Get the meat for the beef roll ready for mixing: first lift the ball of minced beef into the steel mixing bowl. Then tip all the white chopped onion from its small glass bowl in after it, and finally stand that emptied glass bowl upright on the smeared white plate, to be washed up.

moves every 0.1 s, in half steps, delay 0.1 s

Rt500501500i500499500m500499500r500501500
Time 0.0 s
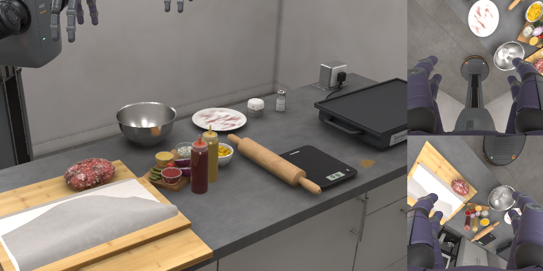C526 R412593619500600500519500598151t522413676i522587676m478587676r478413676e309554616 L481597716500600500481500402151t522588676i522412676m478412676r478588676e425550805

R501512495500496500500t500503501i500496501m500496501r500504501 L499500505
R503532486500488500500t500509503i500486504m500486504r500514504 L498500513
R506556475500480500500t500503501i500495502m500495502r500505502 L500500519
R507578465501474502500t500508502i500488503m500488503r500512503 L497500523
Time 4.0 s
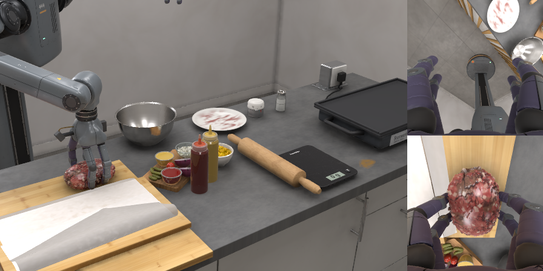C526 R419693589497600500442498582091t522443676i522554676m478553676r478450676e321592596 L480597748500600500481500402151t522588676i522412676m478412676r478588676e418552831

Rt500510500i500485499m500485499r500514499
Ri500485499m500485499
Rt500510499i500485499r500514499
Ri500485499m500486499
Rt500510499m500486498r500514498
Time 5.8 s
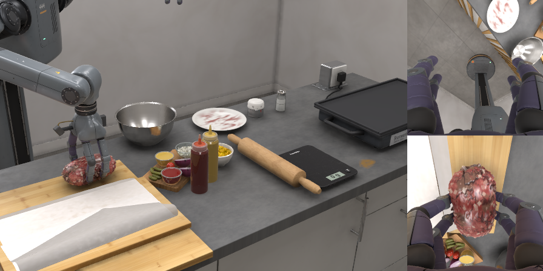C526 R419686588497600500443498582073t522452676i522544676m478544676r478457677e320590597 L480597747500600500481500402151t522588676i522412676m478412676r478588676e418552831

R506394517500498500500i500496499m500496499r500503499
R518414541500494500500
R530446568500490500500r500504499
R536474583501490502500t500504499i500494499m500494499r500506499e526562482
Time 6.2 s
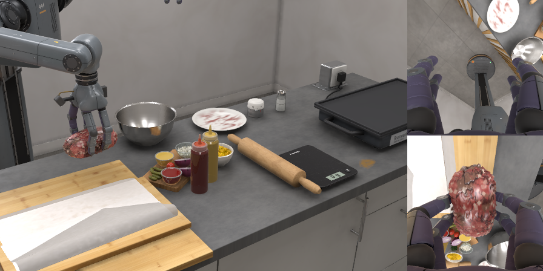C526 R421667595497600499440499580074t522451676i522544676m478544676r478457676e318585598 L480597747500600500481500402151t522588676i522412676m478412676r478588676e418552831

R539486587501490502500t500505499i500493499m500493499r500507499
R535492581500490500500
R528494569500492500500i500494499m500494499r500506499
R527494563500492500500t500503500i500495500m500495500r500505500e551602499
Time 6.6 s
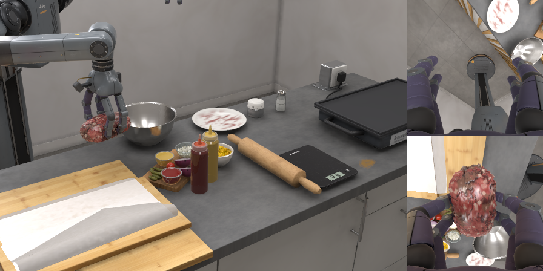C526 R429665613497600499434499575073t522452676i522544676m478543676r478458676e326603594 L480597747500600500481500402151t522588676i522412676m478412676r478588676e418552831

R529494567500490500500t500502500i500496500m500496500r500504500e560584506
R537496580500488500500m500497500
R543498591500488500500t500502500i500497499r500503499
R547498596500488500500e586554522
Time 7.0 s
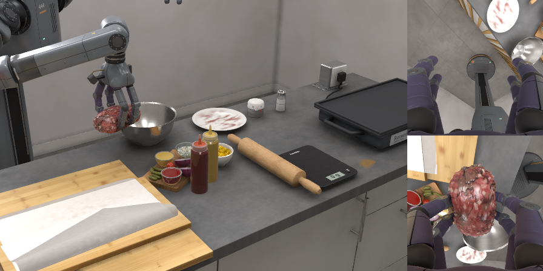C526 R437665629497600499429498570073t522452676i522544676m478544676r478457677e339624596 L480597747500600500481500402151t522588676i522412676m478412676r478588676e418552831

R546500596500488500500e584518519
R546500591500486500500i500495499m500495499r500505499e578500516
R545502585502486499500t500504499i500494499m500494499r500507499e574492518
R538502575502490499500e560484515
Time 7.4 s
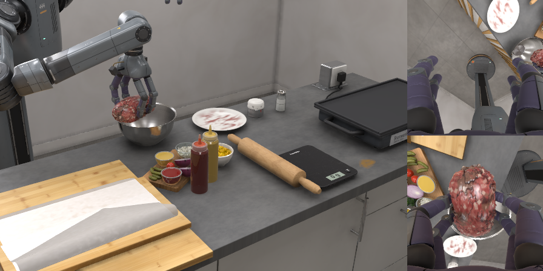C526 R447665649496600498422498562074t522451676i522544676m478543676r478457676e359631600 L480597747500600500481500402151t522588676i522412676m478412676r478588676e418552831

R530500561501492497500e550478514
R521498543501494497500t500503500m500495499r500505499e533480508
R514498527502496499500i500496499m500496499r500504499e518484503
R506498513t500502500i500496500e507490500
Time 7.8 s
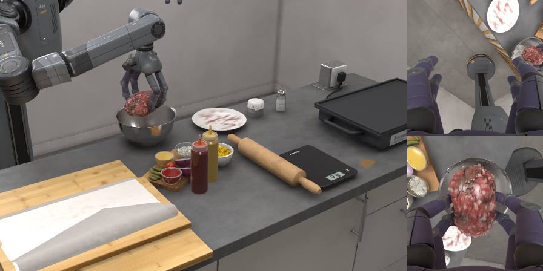C526 R454666661497600498418499558073t522452676i522544676m478543676r478458676e370627604 L480597747500600500481500402151t522588676i522412676m478412676r478588676e418552831

Ri500497500r500503500
Rm500497500
hold
Ri500496500m500496500r500505500
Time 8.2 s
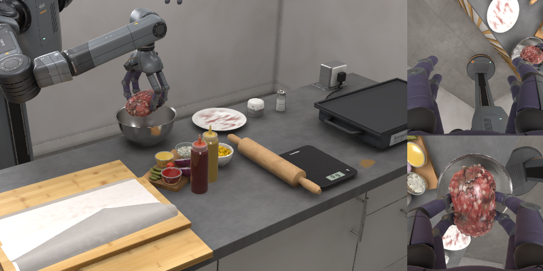C526 R454666662497600499418498557073t522452676i522544676m478544676r478457676e372626604 L480597747500600500481500402151t522588676i522412676m478412676r478588676e418552831

Rr500505499
R498494501
Rm500496499r500504499
hold
Ri500497499
Rt500502500
Rr500503499
R498512501i500496500
R498536501t500503499i500495499m500495499r500505499
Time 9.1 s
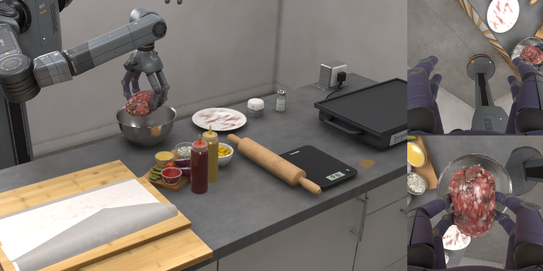C526 R454666662497600499418498557074t522451676i522544676m478544676r478457676e372626604 L480597747500600500481500402151t522588676i522412676m478412676r478588676e418552831

R498560501t500504499i500494499m500494499r500506499
R500578500t500504500
R500580500t500503500m500495499
R500568500i500496500m500496500r500505500
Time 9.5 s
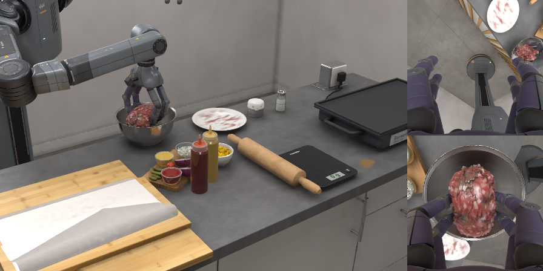C526 R454682662497600499418498557072t522452676i522544676m478543676r478457676e369629604 L480597747500600500481500402151t522588676i522412676m478412676r478588676e418552831

R498550501t500502500i500497500r500504500
R497534502m500497500
R499518503
hold
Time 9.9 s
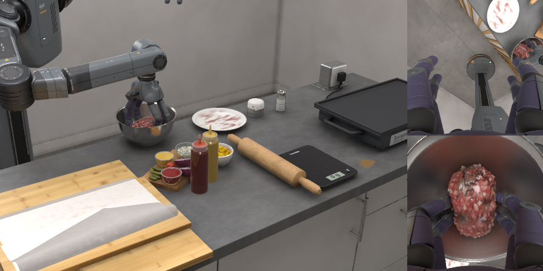C526 R454692662497600499418498557073t522452676i522544676m478544676r478457676e368632604 L480597747500600500481500402151t522588676i522412676m478412676r478588676e418552831

Rr500503500
Ri500497500
R499504498
Rt500499500i500501500m500500499r500500499
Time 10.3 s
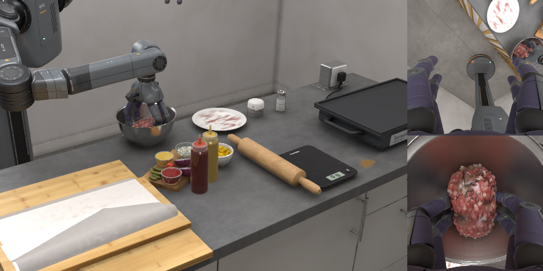C526 R454693662497600499418498557073t522452676i522544676m478544676r478457676e368633604 L480597747500600500481500402151t522588676i522412676m478412676r478588676e418552831

R499502498t500492500i500509500m500509500r500491500
Rt500487500i500517500m500517500r500482500
R499498498t500487500i500517500m500518500r500482500
R500494500t500491500
